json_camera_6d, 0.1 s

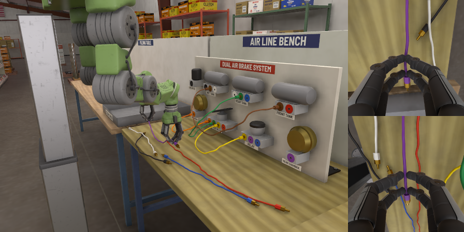R -6 118 1300, 4 96 28, 92 -15 37, 3, tips 19 -11 145, 18 8 145, -18 9 145, -18 -8 145. L -164 15 1663, 4 96 28, -96 12 -27, 0, tips 19 3 147, 18 -8 149, -18 -8 149, -18 9 149. Base. Camera 1360, -4 -96 -28
{"right": {"position": [-0.006, 0.118, 1.300], "rotation": [-0.395, -0.241, 0.887, 0.918, -0.150, 0.368], "gripper": 0.003, "thumb": [0.019, -0.011, 0.145], "index": [0.018, 0.008, 0.145], "middle": [-0.018, 0.009, 0.145], "ring": [-0.018, -0.008, 0.145]}, "left": {"position": [-0.164, 0.015, 1.663], "rotation": [0.291, 0.261, -0.920, -0.956, 0.119, -0.268], "gripper": 0.000, "thumb": [0.019, 0.003, 0.147], "index": [0.018, -0.008, 0.149], "middle": [-0.018, -0.008, 0.149], "ring": [-0.018, 0.009, 0.149]}, "base": [0.000, 0.000, 0.000]}

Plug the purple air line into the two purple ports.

{"right": {"position": [0.002, 0.109, 1.261], "rotation": [-0.592, -0.209, 0.779, 0.805, -0.198, 0.559], "gripper": 0.000, "thumb": [0.019, 0.003, 0.139], "index": [0.018, -0.012, 0.135], "middle": [-0.018, -0.011, 0.134], "ring": [-0.018, 0.011, 0.135]}, "left": {"position": [-0.131, -0.004, 1.623], "rotation": [0.273, 0.255, -0.927, -0.961, 0.117, -0.251], "gripper": 0.000, "thumb": [0.019, -0.016, 0.136], "index": [0.018, 0.022, 0.131], "middle": [-0.018, 0.024, 0.130], "ring": [-0.018, -0.023, 0.130]}, "base": [0.000, 0.000, 0.000]}
